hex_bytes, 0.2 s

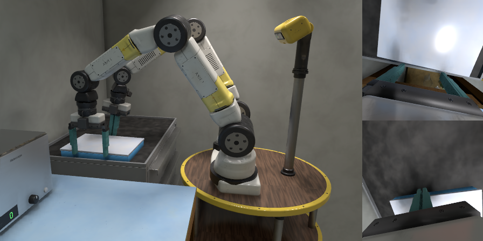R -293 393 1231, -18 98 3, 97 18 -17, 4. L -326 395 1005, 1 100 0, 98 -1 -18, 110. Camera 435, 1 26 97, 100 -2 0

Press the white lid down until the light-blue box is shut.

7B37F97CF800800800EF38428017DE80080080000F
